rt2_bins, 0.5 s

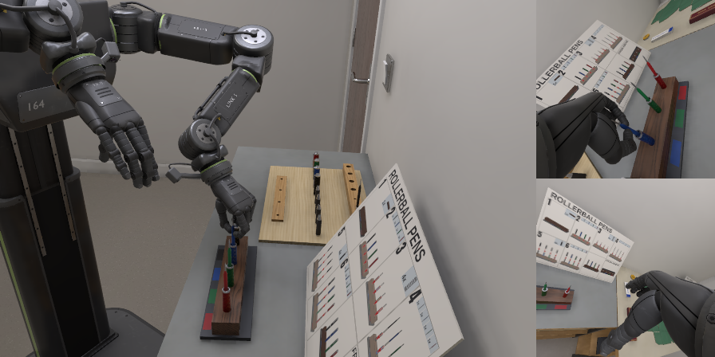R 510 -148 349, 0 0 -100, 100 0 0, 81, tips 13 -10 103, 18 89 104, 3 90 105, -11 90 102, -24 88 86. L 513 76 109, 6 0 -100, -99 10 -6, 1, tips 14 -29 90, 16 -46 92, 5 -38 53, -9 -35 47, -18 -35 43. Base. Camera 977 -480 616, -51 73 -46, 81 58 2

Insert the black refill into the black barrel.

0 128 128 128 128 128 128 0 128 128 128 128 128 128 128 128 128 128 128 128 128 128 128 132 140 166 127 129 137 228 128 130 129 127 123 128 128 128 133 128 129 133 128 130 132 128 128 128
